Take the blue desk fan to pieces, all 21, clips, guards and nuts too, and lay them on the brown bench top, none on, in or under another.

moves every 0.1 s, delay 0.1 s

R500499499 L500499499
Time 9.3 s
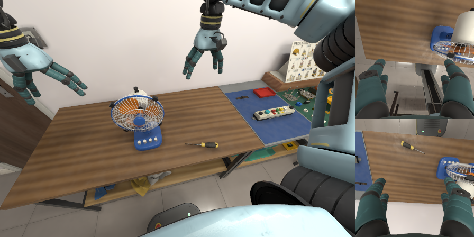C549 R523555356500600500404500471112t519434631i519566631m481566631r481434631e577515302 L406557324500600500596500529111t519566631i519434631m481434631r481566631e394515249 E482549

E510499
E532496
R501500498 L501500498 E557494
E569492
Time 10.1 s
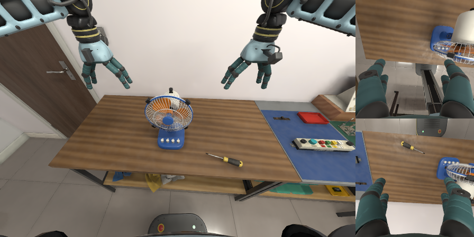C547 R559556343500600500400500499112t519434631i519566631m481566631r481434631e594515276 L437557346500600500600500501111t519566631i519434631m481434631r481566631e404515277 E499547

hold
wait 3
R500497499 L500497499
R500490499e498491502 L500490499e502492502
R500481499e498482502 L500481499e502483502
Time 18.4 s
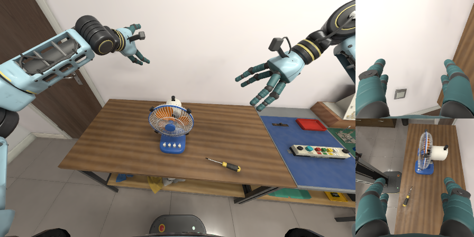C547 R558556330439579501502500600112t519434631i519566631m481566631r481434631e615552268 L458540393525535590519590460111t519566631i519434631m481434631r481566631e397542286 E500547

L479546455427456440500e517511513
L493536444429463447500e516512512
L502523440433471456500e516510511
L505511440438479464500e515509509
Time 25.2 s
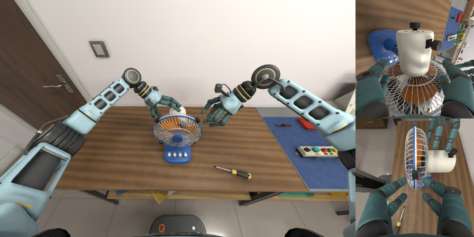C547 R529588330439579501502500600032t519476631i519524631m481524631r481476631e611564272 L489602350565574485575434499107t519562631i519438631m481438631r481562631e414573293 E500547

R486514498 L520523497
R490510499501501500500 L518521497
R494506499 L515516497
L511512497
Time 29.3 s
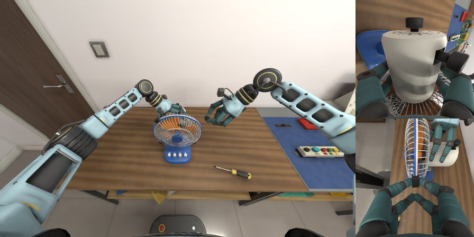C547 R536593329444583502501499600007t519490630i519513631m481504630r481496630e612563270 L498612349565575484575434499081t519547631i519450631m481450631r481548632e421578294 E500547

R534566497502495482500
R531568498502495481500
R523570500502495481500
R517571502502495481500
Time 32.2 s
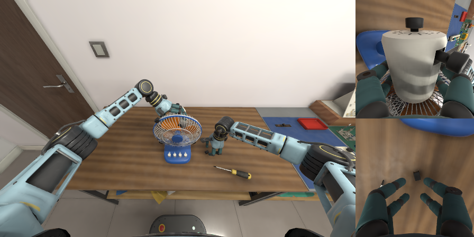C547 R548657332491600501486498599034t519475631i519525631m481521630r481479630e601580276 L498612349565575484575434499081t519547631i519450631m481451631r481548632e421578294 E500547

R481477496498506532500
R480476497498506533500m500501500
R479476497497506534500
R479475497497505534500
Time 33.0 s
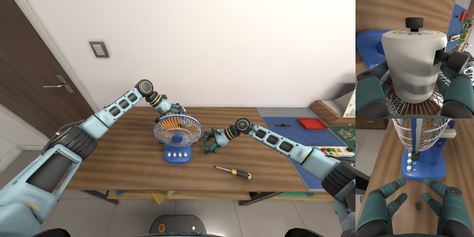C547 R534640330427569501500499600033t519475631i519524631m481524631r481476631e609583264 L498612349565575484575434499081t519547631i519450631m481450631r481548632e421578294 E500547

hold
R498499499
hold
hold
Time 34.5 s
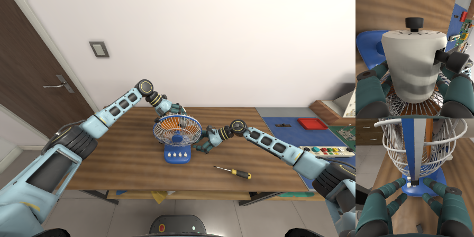C547 R524638330420560502502500600033t519475631i519524631m481524631r481476631e606586265 L498612349565575484575434499081t519547631i519450631m481450631r481548632e421578294 E500547

hold
Rt500504501i500495500m500495500r500506500
hold
Rt500504500i500495500m500495500r500506500
Rt500506500i500495500m500495500r500506500
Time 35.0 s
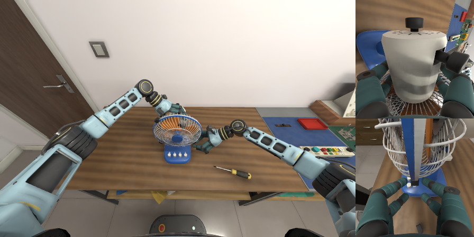C547 R524637330420560502502500600026t519479631i519521631m481520631r481480631e606586265 L498612349565575484575434499081t519547631i519450631m481450631r481548632e421578294 E500547

Rt500506500i500495500m500495500r500506500
Rt500505500i500495500m500495500r500506500
Rt500506500i500495500m500495500r500506500
Rt500506500i500495500m500495500r500506500
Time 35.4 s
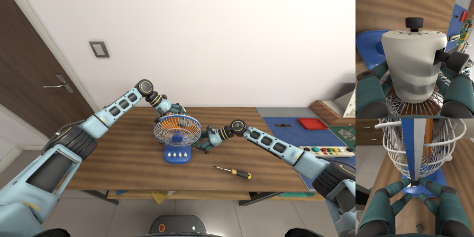C547 R524637330420560502503500600014t519485631i519515631m481515631r481487631e606586265 L498612349565575484575434499081t519547631i519450631m481450631r481548632e421578294 E500547

Rt500503500i500499500m500495500r500506500
Rt500500499i500501500m500495500r500506500
Rm500495500
Rm500495500
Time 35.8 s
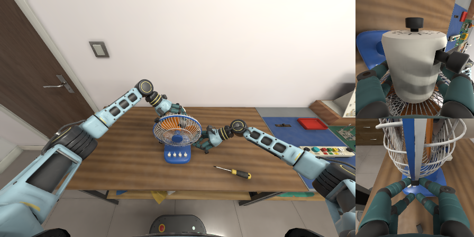C547 R524637330420560502502500600013t519486631i519515632m481509631r481494631e606586265 L498612349565575484575434499081t519547631i519450631m481450631r481548632e421578294 E500547

Rt500508497i500488495m500490495r500511494
Rt500523488i500466480m500470479r500531477
Rt500534477i500454461m500457458r500544456
Rt500536473i500452454m500456452r500545450
Rt500535474i500452455m500456453r500544451
R501500500t500534475
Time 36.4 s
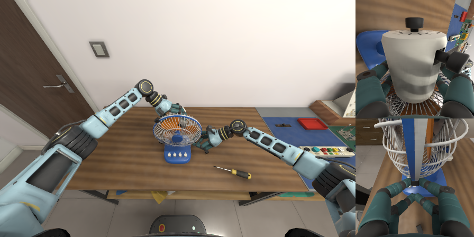C547 R524638330420560502502500600007t519489630i519513630m481505630r481496630e606586265 L498612349565575484575434499081t519547631i519450631m481451631r481548632e421578294 E500547

R502502500m500457454
R504503500
R505505500
R508507500
R507507499
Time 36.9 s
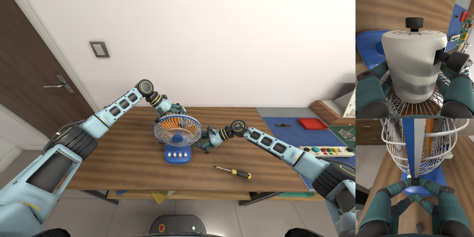C547 R525639331420560502503500600007t519489629i519513630m481505630r481496630e606586265 L498612349565575484575434499081t519547631i519450631m481451631r481548632e421578294 E500547

R505505498
hold
hold
hold
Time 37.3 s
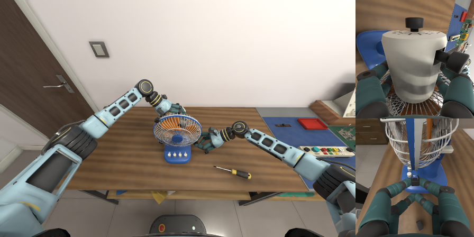C547 R527640330420560502503500600007t519489629i519513630m481505630r481496630e607586265 L498612349565575484575434499081t519547631i519450631m481451631r481548632e421578294 E500547

hold
R509497500500500499500 L499501499t500477499i500537496m500537496r500465496
R519496502501499497500 L498501499t500499500i500499500m500499500r500499500
R524501507502498489500 L498500499t500502500i500498500m500498500r500502500
R523508513503497481500 L496498499t500504500i500496500m500496500r500503500
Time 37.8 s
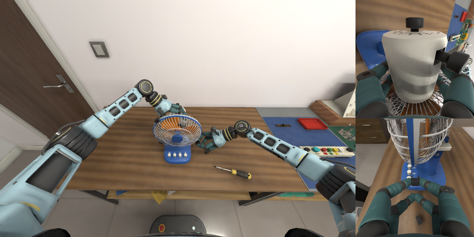C547 R530640330421561502502500600007t519489629i519513630m481505630r481496630e608586264 L498612349565575484575434499083t519549631i519450631m481450631r481549632e421578294 E500547

R520515518503496474500 L488487500t500511500i500490500m500490500r500509500
R517518521503496470500 L477475500t500514500i500488500m500488500r500513500
R516519522503496468500 L469464500501501500500t500510500i500493500m500493500
R516520522503495468500 L464459498503503500500t500503500r500504500
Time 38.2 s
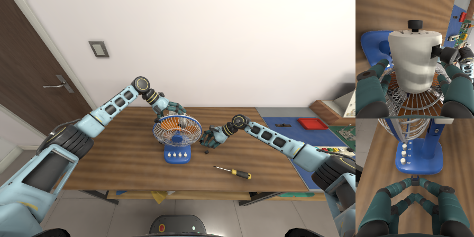C547 R538645336441581501497497600007t519489629i519513630m481505630r481496630e606582269 L494608349565575485575434499107t519562631i519439631m481439631r481560632e418577293 E500547

R517520522503495468500 L459456494510510499500t500499500
R517521522503495468500 L455455489517517497500t500498500r500499500
R516521522502495468500 L455458484523524497500
R515523520502495470500 L458463481528529496500
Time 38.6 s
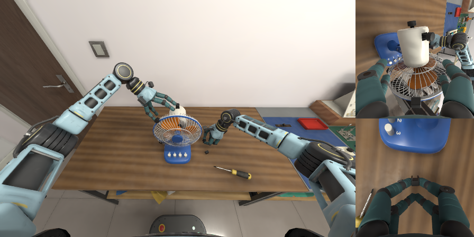C547 R544652343469595500491497600007t519489629i519513630m481505630r481496630e598580278 L482595348564575486574434486108t519562631i519438631m481438631r481562632e410572291 E500547

R511527515501496477500 L467474478533534497500e471493483
R507530509501497485500 L476484476538539497500
R503526503501498492500 L484493473541543497500
R501519500 L489498472543546498500
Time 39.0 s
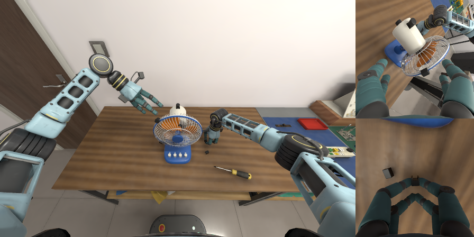C547 R550662349498600500485500599007t519489629i519513630m481505630r481496630e588581285 L470585341563577492554449433107t519562631i519438631m481438631r481562632e399570285 E500547

R500510499 L491501472544548499500
L492502473542546500500
L495501481530533501500
L497500489516518501500
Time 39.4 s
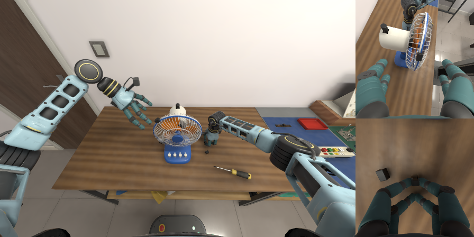C547 R550666349500600500484500599007t519489629i519513630m481505630r481496630e584583286 L466585333561579498508492401107t519562631i519438631m481438631r481562631e392572278 E500547

hold
hold
L501500499
Rt500534476i500452454
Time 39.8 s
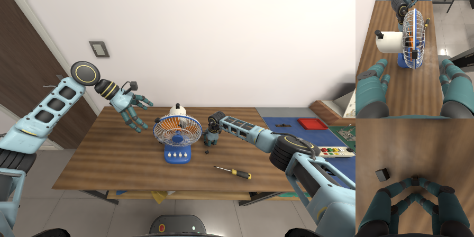C547 R549666349500600500484500599007t519489629i519513630m481505630r481496630e584583286 L466586331561579499498500400107t519562631i519438631m481438631r481562631e390573276 E500547

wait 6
L501499499
hold
hold
hold
Rt500527483i500459468m500463468r500538466 L500499499t500494500i500505500m500505500r500495500
R500498498t500510496i500484493m500485492r500515492 Lt500488500i500511500m500511500r500489500
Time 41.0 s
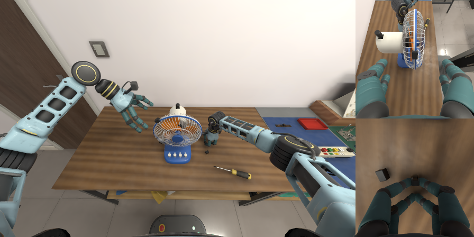C547 R549666349500600500484500599007t519489629i519513630m481505630r481496630e584583286 L466586331561579499498500400107t519562631i519438631m481438631r481562631e390573276 E500547

Rt500499500i500501500m500501500r500499500 Lt500488500i500511500m500511500r500489500
R501495499t500497500i500503500m500503500r500497500 Lt500489499i500510499m500510499r500490499
R501484499500501500500t500495500i500504500m500504500r500495500 Lt500488500i500510499m500510499r500490499
R500470499499505502500t500482500i500517499m500519500r500479500 L500499499t500488500i500511500m500511500r500490500
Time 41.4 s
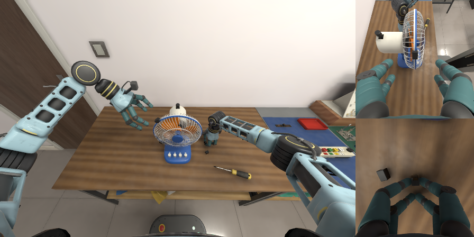C547 R550665349500600500484500599013t519486630i519516631m481508630r481493631e585583286 L466585332561579499498500400080t519547631i519451631m481451631r481550631e390573276 E500547

R496458500497520508500t500470501i500528500m500531501r500467501 Lt500487500i500512500m500512500r500488500
R493451501494537515500t500464501i500535500m500540501r500459500 L500499498t500488500i500512500m500512500r500488500
R490449502489551520500t500469501i500535500m500539500r500460499 Lt500488500i500512500m500512500r500489500
R489448503484558522500t500480500i500523500 Lt500495500i500512500m500512500r500488500
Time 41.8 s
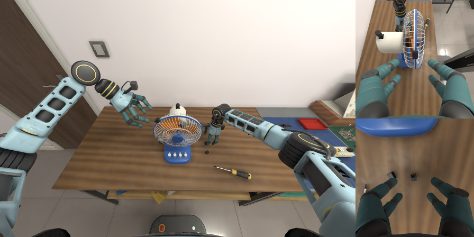C547 R548654349493600499503502600065t519458631i519539632m481534632r481465632e589579286 L466585332561579499498500400054t519533631i519462631m481462631r481538631e390573276 E500547

R488449504478560522500i500512499 Lt500495500i500510500m500510500r500489500
R487449504474559522500 Lt500497500i500505500m500505500r500495500
R484449503472555520500r500498500 Lt500499500
R479448501471549518500m500502500 Lt500493498i500510497m500510497r500490497
